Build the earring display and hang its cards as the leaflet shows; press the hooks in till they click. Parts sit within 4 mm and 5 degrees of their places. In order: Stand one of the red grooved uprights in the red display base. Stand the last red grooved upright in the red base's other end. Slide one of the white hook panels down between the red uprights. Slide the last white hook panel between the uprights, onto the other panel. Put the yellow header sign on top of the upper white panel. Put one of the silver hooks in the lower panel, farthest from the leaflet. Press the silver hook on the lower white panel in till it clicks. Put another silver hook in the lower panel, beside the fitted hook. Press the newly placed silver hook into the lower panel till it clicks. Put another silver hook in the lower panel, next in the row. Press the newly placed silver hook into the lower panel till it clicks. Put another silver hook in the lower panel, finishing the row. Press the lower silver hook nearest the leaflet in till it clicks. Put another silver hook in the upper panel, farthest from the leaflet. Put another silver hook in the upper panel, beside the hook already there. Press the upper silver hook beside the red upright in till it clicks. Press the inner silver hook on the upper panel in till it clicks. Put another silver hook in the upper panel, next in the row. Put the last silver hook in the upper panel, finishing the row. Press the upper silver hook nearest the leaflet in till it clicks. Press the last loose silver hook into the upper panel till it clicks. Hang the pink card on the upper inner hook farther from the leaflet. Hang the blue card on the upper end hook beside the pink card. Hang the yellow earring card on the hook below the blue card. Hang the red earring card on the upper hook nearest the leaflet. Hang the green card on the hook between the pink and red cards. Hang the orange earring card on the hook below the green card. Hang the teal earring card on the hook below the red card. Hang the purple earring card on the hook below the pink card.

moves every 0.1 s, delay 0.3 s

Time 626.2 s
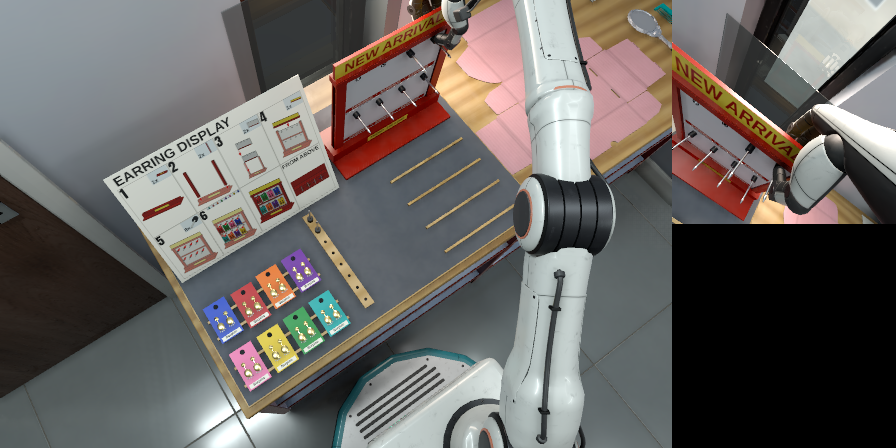C569 R548700435500600500437500578011t525538659i530571669m507570662r483572660l460633653e571642309

Ri502515504m500519509r504517505
Ri502513503m500512503r500515503
Ri501506502m500504500r498508501
Ri500501500m500499498r497503500
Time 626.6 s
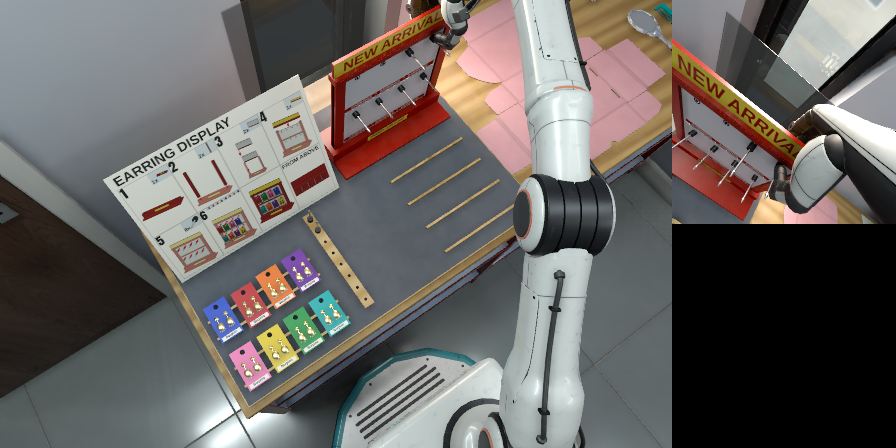C569 R548701435500600500437500578024t524541657i531585673m506586672r485587666l460633653e571642309

Rr498498499
Rm500498499
hold
hold
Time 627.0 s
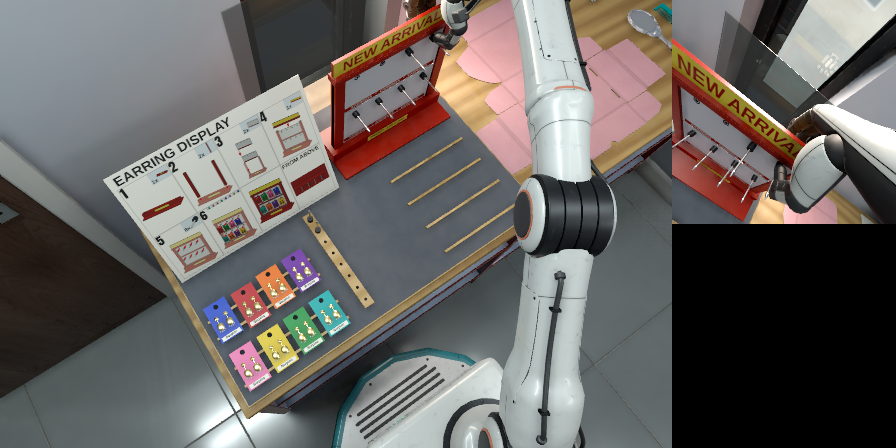C569 R548701435500600501438500578030t525541657i533592675m506592673r483597667l460633653e571641309

R501498497
R501494495500501501500
R493494490496507506500
R483496484493512510500i499499501m500499502r500499502
R475499481495508507500i498496502m500498504r500497503
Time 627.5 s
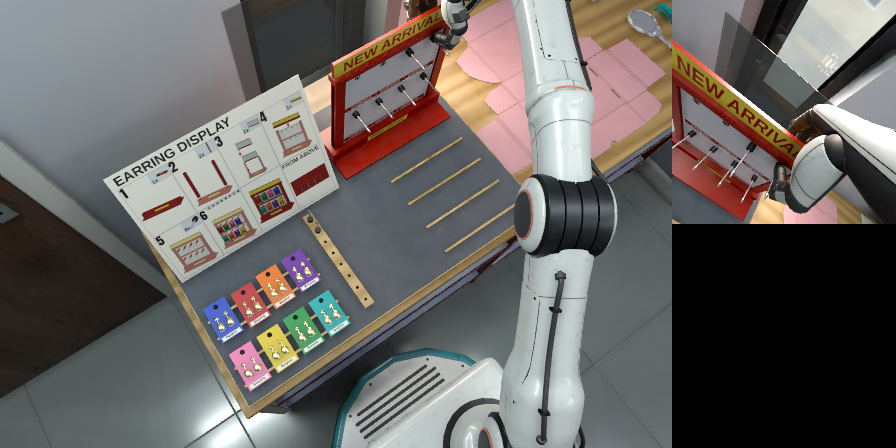C569 R548700434500600500438500579031t525539658i532592674m506591672r483595667l460633653e571640308

R474498481499503502500i498495501m500497503r500496503
R482498487i498497502m500498503r500498503
R493500494i499500502r500500503
R499503499
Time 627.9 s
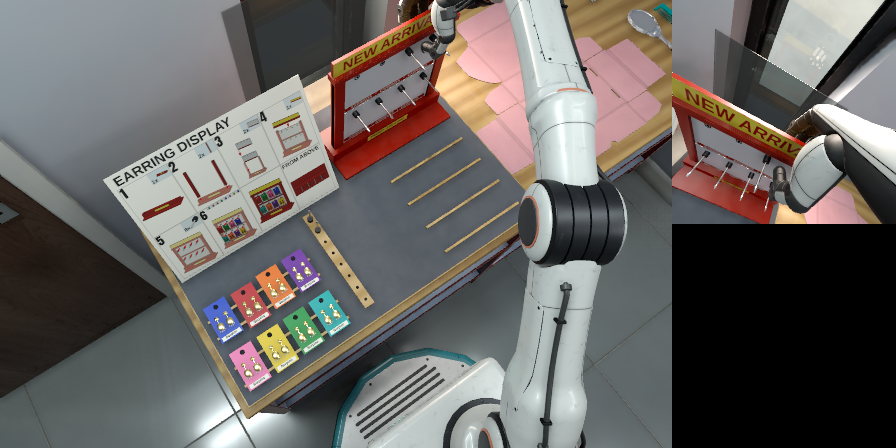C569 R538699427490599494448500585029t525539659i531588676m506590676r483593670l460633653e569633302

R499503501r500500501
R497502503m500499500
R495501504
hold
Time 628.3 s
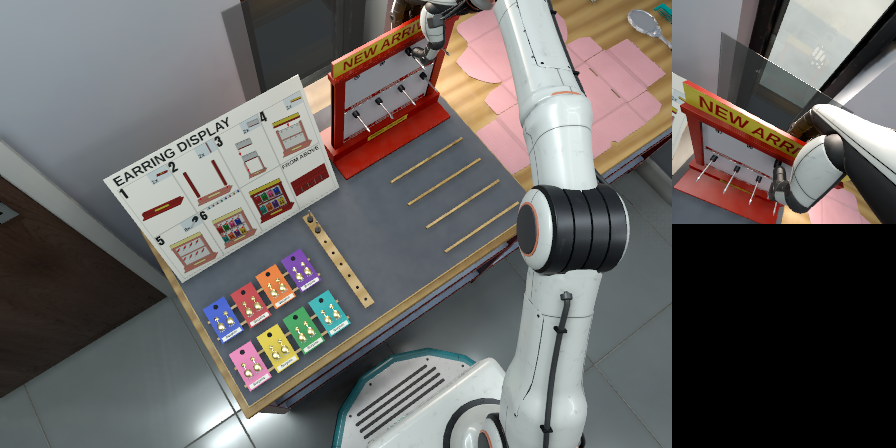C569 R537700426490599494448500585028t525539659i530588678m506589678r483593673l460633653e568632301

R499501500
hold
hold
Ri500479492m501480490r500483495
